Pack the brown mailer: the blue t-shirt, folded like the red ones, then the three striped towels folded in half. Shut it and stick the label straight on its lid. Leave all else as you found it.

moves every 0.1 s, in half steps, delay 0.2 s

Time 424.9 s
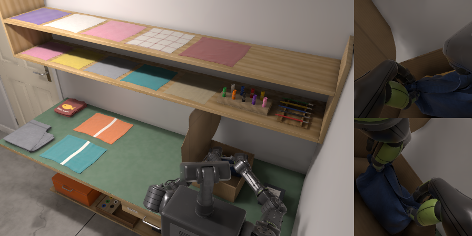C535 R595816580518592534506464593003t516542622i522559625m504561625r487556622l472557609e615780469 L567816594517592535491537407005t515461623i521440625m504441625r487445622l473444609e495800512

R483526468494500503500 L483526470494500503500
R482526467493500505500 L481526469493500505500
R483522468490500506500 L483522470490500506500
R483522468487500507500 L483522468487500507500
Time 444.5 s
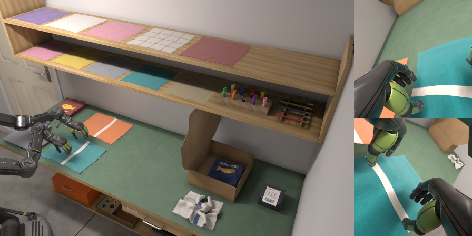C535 R320824618505600500600495498044t514518624i521576625m504577625r487577621l473579609e300785541 L338824650505600500400505505044t514482624i521424625m504424626r487424622l472421609e239798657

R499520497499506502500e499496506 L499520497
R499508497e500498504 L499508497500502500500
Re499498502
R497498496
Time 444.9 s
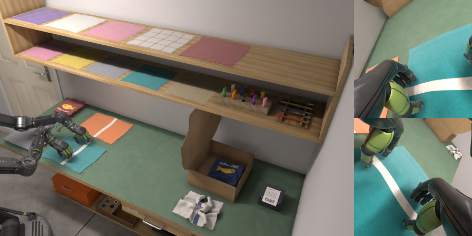C535 R320831618504600499600496492044t514518624i521576625m504577625r487577621l473579609e300784542 L338831650503600500401503512044t514482624i521424625m504424626r487424622l472421609e239799656

R497498496502502501500
hold
R499498497500500500500
hold
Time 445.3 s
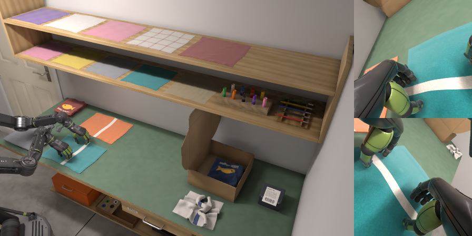C535 R320831617503600500600497491044t514518624i521576625m504577625r487577621l473579609e300784542 L338832650504600500401504512044t514482624i521424625m504424626r487424622l472421609e239798656

hold
L499496497
hold
L499496497
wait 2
R498500499 L499498497
R498502499e505490503 L499502497
R499508497e508488502 L499508497
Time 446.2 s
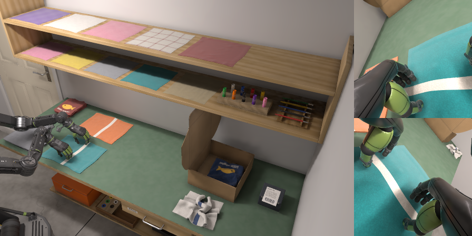C535 R320831618503600499600496491044t514518624i521576625m504577625r487577621l473579609e300784542 L338831650504600500401504512044t514482624i521424625m504424626r487424622l472421609e239798656

R500512496e504492500 L498514499
R499514497e499498502 L499514497
R499514497 L499514497
R497510496 L497510496
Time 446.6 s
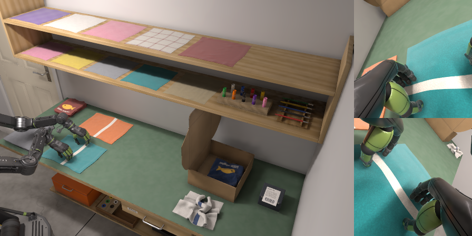C535 R320834618504600499600496491044t514518624i521576625m504577625r487577621l473579609e301783542 L338834650504600500401504512044t514482624i521424625m504424626r487424622l472421609e238799655

R499506497 L497504496
hold
Rt501499501 Lt501501500
hold
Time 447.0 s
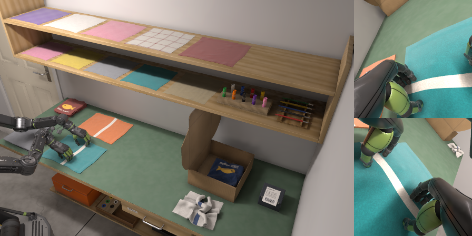C535 R320835618503600500600497491043t514518624i521576625m504577625r487577621l473579609e300783542 L338836650504600500401504512043t514482624i521424625m504423626r487424622l472421609e238799655

Rt501503500i500499500m500499500r500494500l500494500 Lt501496500i500502500m500502500r500506500l500506500
Rt501510499i500495500m500497500 Lt501490499i500505499m500503499
Rt502516497i500492499m500495499 Lt502483498i500508499m500505499
Rt502518497i500491499m500494499r500498500l500498500 Lt502482497i500508499m500505499l500502500
Rt502517497i500492499m500494499r500497500l500497500 L501500498t502485497i500507499m500505499r500502500l500503500
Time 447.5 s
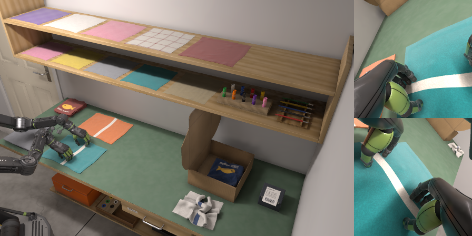C535 R319835618503600500600497491037t514521624i521572625m504575625r487571621l473573609e300783542 L338836650503600500401503512034t515477624i521428625m504426625r487429622l472427609e238799655

Ri500494499m500495499r500496500l500496500 L501500498i500505499m500505499r500504500l500505500
Rt500505499r500495500l500495500 Lt500499500i500503500m500504500r500505500l500505500
Rt500499500i500498500m500497500r500496500l500496500 Lt499504502i500500501r500504500l500504500
Rt500498501 Lt499505502
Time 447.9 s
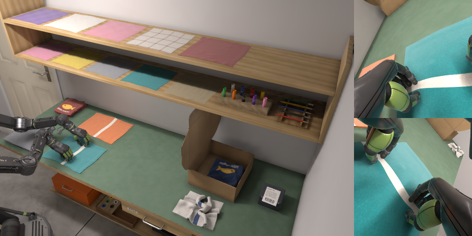C535 R320835618503600500600497491018t516535622i521566624m504570624r487567621l473569609e300783542 L339836650504600500401504512015t516463621i521435624m504431624r487433622l472431609e238800655

Rt499494502i500501501r500501500l500501500 Lt499507502i500498501m500500501r500499500l500499500
Ri500502501m500501500r500499500l500499500 Lt499509502m500501501r500498500l500497500
Rt500502500i500498500m500498500l500498500 Lt499509502i500498501
Rt501509498i500494499m500496499r500498500 Lt499502501i500499500r500504500l500504500
Rt501511497i500493498m500495499 Lt500493499i500504499m500502499
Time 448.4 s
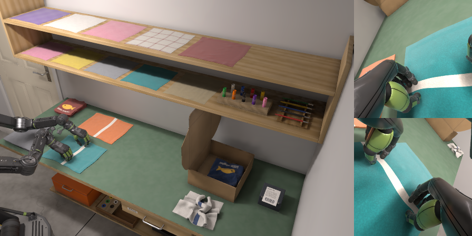C535 R320835618504600500600496491019t516534623i521566625m504570625r487565621l473567609e300783542 L338836650504600500401504512021t516469623i521434625m504432625r487433622l472431609e238800655

R497502498i499493498m500495499r500498500l500499500 Lt501486496i500508498m500504498
Rt500507498i499494499r500498500l500498500 Lt501485495i500508498m500505498
Rt500502500m500497500r500498500 Lt501488496r500501500l501501500
Rt499499501i500497500r500498500l500498500 Lt500496499r500501500l501501500
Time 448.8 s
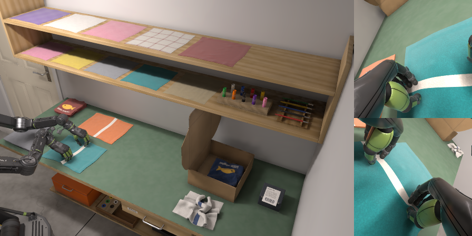C535 R320835618504600500600496491006t517543620i521562624m504566624r487563621l473565609e300783542 L338836650503600500401504512011t516462622i521439624m504434624r487438622l472436610e238800655

Rt499500500i500496499m500497500r500498500l500498500 Lr500501500
Rt500503499i500495498m500496499r500497500l500498500 Lt500496499i499503499m500503499r500502500l500502500
Rl500498500 Li499504500
Rt500501500i500496499
Rt500500501i500497500m500499500 Lt501495499i500504499m501503500r500501500l500501500
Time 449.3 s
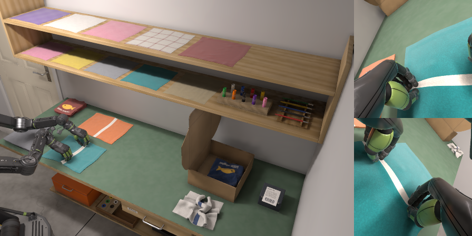C535 R320835618504600500600496491003t516544621i521560624m504564624r487560621l473562609e300783542 L338836650504600500401504512003t516457621i521441623m504437624r487439622l473437610e238800655

Rt499499501 Lt501497499r500501500l500501500
Rt499498501i500498500r500499500l500499500 Lt500499500i500502499r500502500l500502500
Rt499496502l500498500 Lt500502501i500501500m500501500
Rt499495502i500499500m500500501 Lt500504502i500500501m500500501
Rt499494502r500499500 Lt500505502i500499501
Lt500505502r500501500l500501500
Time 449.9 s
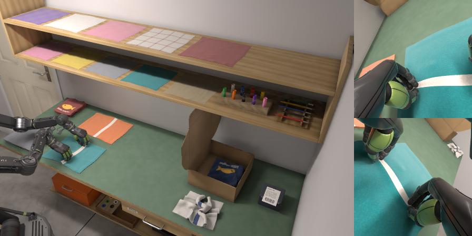C535 R320835618504600500600496491005t516541623i521560625m504562625r487558621l473559609e300783542 L338836650504600500401504512004t516459622i521441625m504439625r487442622l472440609e238800655

Rr500499500l500499500 Lr500502500
Rt499496501 Ll500501500
Ri501500500 Ll500501500
Rt499496501i500500501 Lt499503501
Rt499495501r500501500l500502500 Lt499504501r500498500l500499500
Rt499496501i500501500r500500501l500501500 Li500498500r500499500l500500499
Rt500505499i500497499m500498500r500499500 Lt500495499i500502500m500501500
Rt501513496i500493497m500496499l500499500 Lt501487496i500506498m500503499r500501500l500501500
Rt502517494i500490497m500495498 L499498497t502483493i500509497m500504498
Rm500495498l500499500 Lt502485494m500505498r500502500
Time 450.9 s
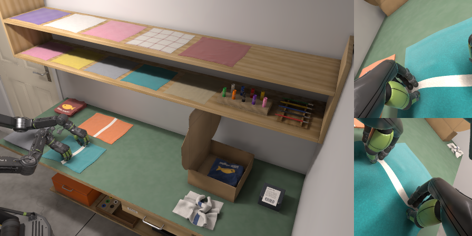C535 R320835618504600500600496491007t515539623i521560625m504562625r487557622l472559609e300783542 L338836650504600500401504512006t515461623i521441625m505439625r487443622l472442609e238800655

R497500498l500499500 Ll500501500
Ri499490497r500499500
Rl500499500 Lt501493497
Li499506498
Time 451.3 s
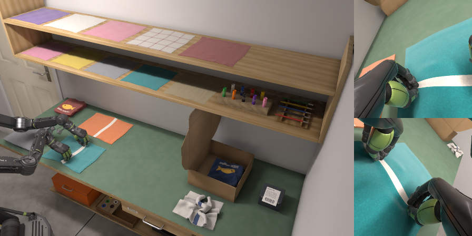C535 R320835618504600499600496491000t516546621i521559625m504559624r487556621l472558609e300783542 L338836650504600500401504512000t516451620i521444624m504442623r487445622l472442609e238800655

Rt501511495m500497499r500499500l500499500 Lt502494498
Lm500502500
Li500507498l500501500
Li500508498r500501500
Lt502493497m500502499
Ri500489496 Li499508497m500503499l500501500
L498496499i499508497r500501500
R497498496 L498494499
R497492498 L498490499
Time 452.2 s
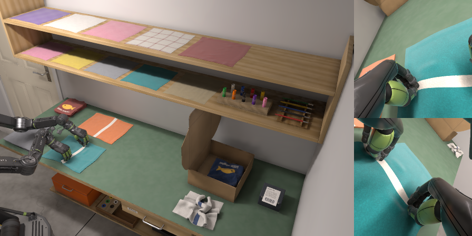C535 R320835618504600499600496491000t516546621i521559625m504558624r487555621l472557609e300783542 L338836650504600500401504512000t514451620i521444625m504444624r487446622l472444609e238800655

R497484498e506488501 L499482497t501510504i500499501m500498502r500502500l500501500
R497478498e511480501 L499476497t501507504i500503501m500502502r500505500l500505500
R499476497e512478502 L499474497r500505500
R500478496e510480503 L497478498t500500502i500506500m500505500r500505500l501506500
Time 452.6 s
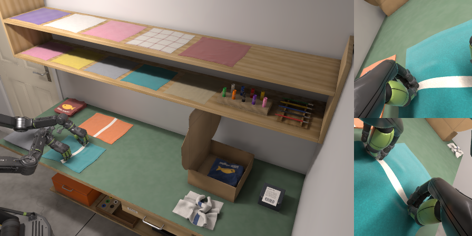C535 R320833618504600500600496491000t516546621i522558625m504558624r487555621l472557609e302781542 L338834650504600500401504512000t515454622i521443625m504443625r487447622l472445609e239799655

R499484497 L498484499t500497501i500507499m500506500l501503500
R499488497 L499490497t500495500i500507498m500506500
Li500504499m500501500r500497500l500499500
L499496497t500498498i499501499m500500499l500496500
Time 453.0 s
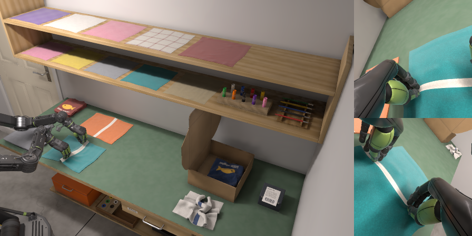C535 R319829618504600499600496491000t516546621i522558625m504558624r487555621l472557609e303778543 L338830650504600500401504512000t515458625i522448626m504449626r487453622l472451609e239798656

Lt501499499
Lt500499499
Lt501495498i500501499m500501499
Lm500501500
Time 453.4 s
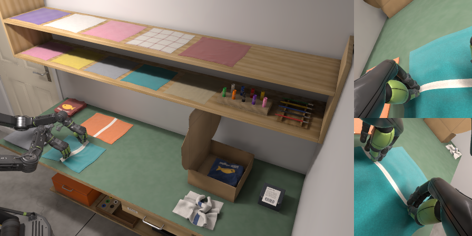C535 R320829617503600499600496491000t516546621i522558625m504558624r487555621l472557609e303778543 L338830650504600500401504512000t514460625i521450625m504449625r487450622l473447609e239798656

hold
Li500501500
hold
Lt501495499i500500499
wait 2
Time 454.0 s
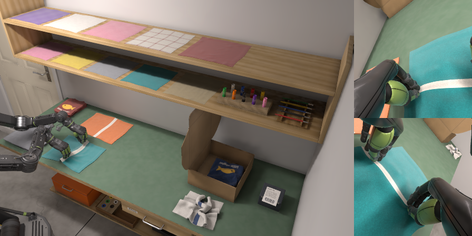C535 R320829617503600499600497491000t516546621i522558625m504558624r487555621l472557609e303778543 L338830650504600500401504512000t514459625i521450626m504450625r487450622l472447609e239798656

Lt501496499i500499500
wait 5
Lt501496498i501499500
hold
hold
hold
hold
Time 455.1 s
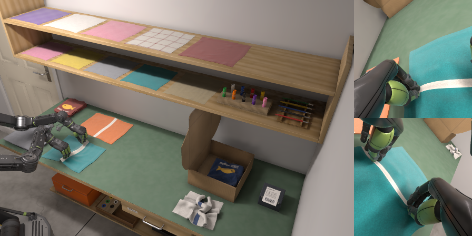C535 R320829617503600499600497491000t516546621i522558625m504558624r487555621l472557609e303778543 L338830650504600500401504512000t514460624i522451625m504450625r487450622l472447609e239798656

Lt501495499
hold
hold
Lt501497499i500498500
hold
hold
hold
Lt500496499
hold
hold
Lt501496499
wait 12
L497496496t501497499i500497501m500499500r500499500
L497494498t501499499i501493502m500498500r500497500l500498500
L496494500t500512500i501485501m500487500r500487500l499489500
Lt500523500i501476500m500475501r499474501l499480500
L497496498t500521500i500480500m500479500r500479500l500483500
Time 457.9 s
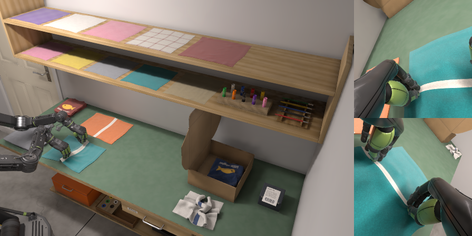C535 R320829617503600499600497491000t516546621i522558625m504558624r487555621l472557609e303778543 L338829650504600500401504512000t514460624i522448626m504449625r487448622l472446609e239798656

Li499486499r501488499l500489500
L499502497l501493500
L499510497i499499499
L497516496
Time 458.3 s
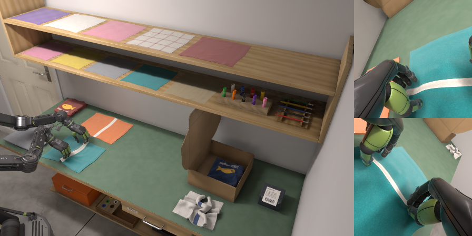C535 R320829617503600499600497491000t516546621i522558625m504558624r487555621l472557609e303778543 L338829650504600500401504512040t514481624i522425626m504426625r487425622l472427610e239798656

L497516496t501499500i500501500
L499514497
L499512497
L499512497
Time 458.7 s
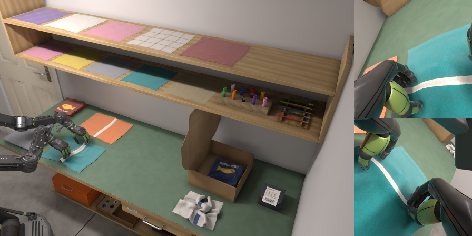C535 R320829617503600499600497491000t516546621i522558625m504558624r487555621l472557609e303778543 L338833650503600500401503512041t515481624i521425626m504426625r488425621l472423610e238799655

L497510496
hold
hold
Li500501500r500504500l500504500
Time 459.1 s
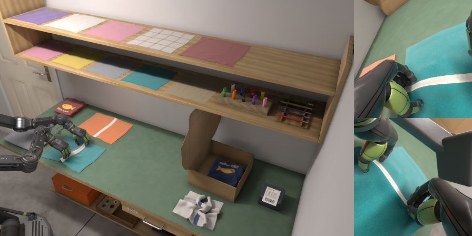C535 R320829617503600499600497491000t516546621i522558625m504558624r487555621l472557609e303778543 L338836650504600500401504512040t515481624i521426626m504426625r488425621l472423610e238800655

Lt501493499i500505499m500502499r500506500l500507500
Lt501485497i499509498m500504499
Lt502480496i499511498m500506499r500504500
Lt501483496i500509498m500506499r500503500l500502500
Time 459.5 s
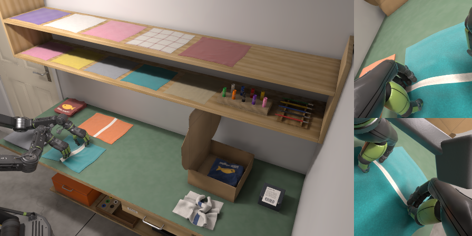C535 R319829617503600499600497491000t516546621i522558625m504558624r487555621l472557609e303778543 L338836650503600500401503512032t515476623i521430625m504427625r488430621l472429610e238800655

Lt501489497i500507499m500506499r500504500l500503500
Lt500493498i500506499m500505499r500505500l500505500
Lm500504500
Lt500496500i500504500m500504500r500504500l500504500
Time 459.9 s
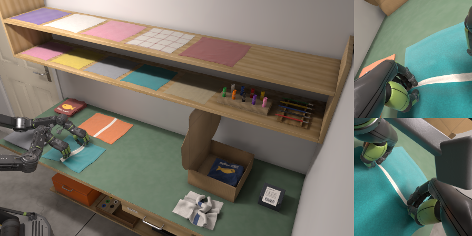C535 R320829617503600499600497491000t516546621i522558625m504558624r487555621l472557609e303778543 L338836650503600500401503512006t516459619i521440623m504435624r488435621l472433610e238800655

Li500504499m500503500r500503500l500503500
Lt500495499i500505499m500504500r500504500l500504500
Lt500494498i500506498r500504500l500504500
Lm500503500
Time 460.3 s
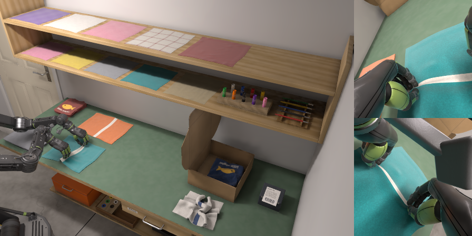C535 R320829617503600499600497491000t516546621i522558625m504558624r487555621l472557609e303778543 L338836650504600500401504512002t516457620i521441624m504439624r488439621l472437610e238800655

Lt500496499i500506499r500503500l500502500
Lt500499500i500504499m500501500l500502500
Lt499500501i500504500
Lt499500501r500502500l500502500
Lt500499500
Lt501491497i499508498m500503500r500502500l500502500
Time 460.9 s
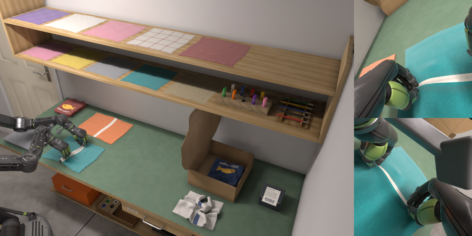C535 R320829617503600499600497491000t516546621i522558625m504558624r487555621l472557609e303778543 L338836650504600500401504512002t516459622i521442625m504441624r488444622l472442610e238800655

Lt501489496i499509497
Lm500503499
Lt501488495i500509496m500503499r500502500l501502500
L498498499
Li500510497
hold
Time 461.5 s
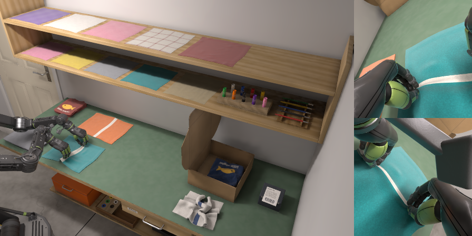C535 R320829617503600499600497491000t516546621i522558625m504558624r487555621l472557609e303778543 L338836650504600500401504512000t516458622i521443625m504444623r488446622l472444610e238800655

Lr500501500
Lm500502499
Lt501488495i499510496r500501500l500501500
Lr500501500
Lm500502500
L499498497
hold
Lt501487495
R499494497 L499494497i499511496m500502499
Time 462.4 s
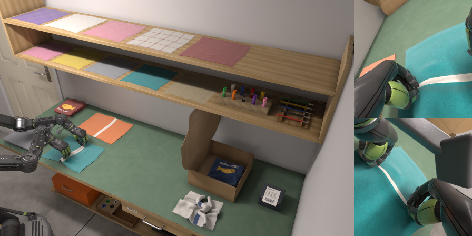C535 R320829617503600499600497491000t516546621i522558625m504558624r487555621l472557609e303778543 L338836650504600500401504512000t517458622i522443625m504446624r488448622l473446610e238800655

R499490497 L499490497r500501500
R499484497501500498500 L498480499
R499480497 L498470499
R499474497500498496500 L498462499l500501500
R499470497499498493500 L499458497499500497500
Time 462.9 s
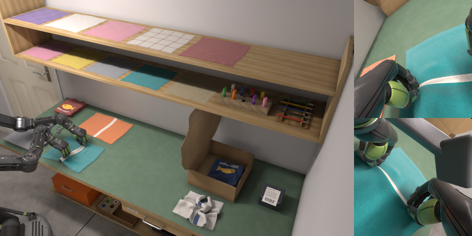C535 R320827617504600500600496491000t516546621i522558625m504558624r487555621l472557609e304777542 L338833650504600500401504512000t517457622i522443625m504446624r488448622l473446610e238799656

R499470497499498493500e507480504 L497458498498500495500
R499470497498498495500e510474503 L497458498499500493500
R497470496498498495500e510472503 L497458498500500491500
R497470496501498494500e510474503 L497460498499500493500
